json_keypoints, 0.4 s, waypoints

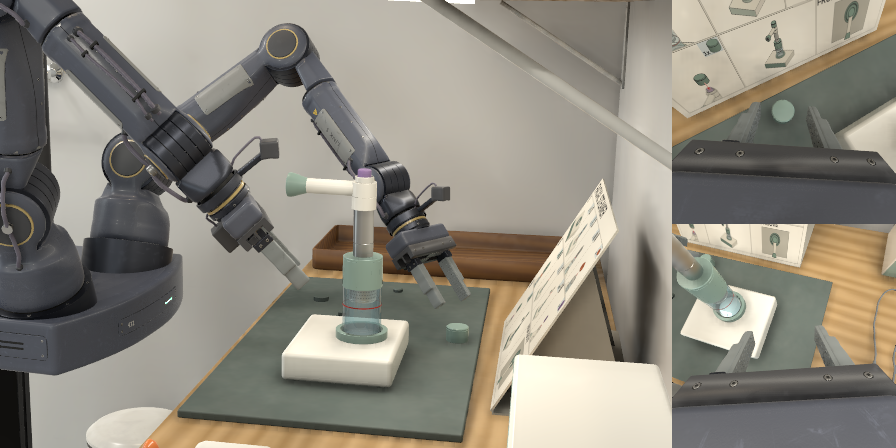R 493 -234 998, 60 29 -74, 43 -90 0, 74. L 651 109 883, 58 -32 -75, -48 -87 0, 57. Base. Camera 896 -1514 1343, -25 94 -21, 96 26 1
{"right": {"points": [421.1, -268.8, 1087.1, 473.3, -191.6, 998.0, 513.6, -276.9, 997.7]}, "left": {"points": [581.7, 148.1, 972.1, 632.9, 75.6, 882.7, 670.1, 142.8, 882.5]}, "base": [0.0, 0.0, 0.000]}

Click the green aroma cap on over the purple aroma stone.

{"right": {"points": [421.3, -268.7, 1087.0, 473.5, -191.5, 997.9, 513.8, -276.8, 997.6]}, "left": {"points": [597.5, 139.7, 922.1, 647.9, 66.8, 832.7, 685.7, 133.6, 832.4]}, "base": [0.0, 0.2, 0.000]}
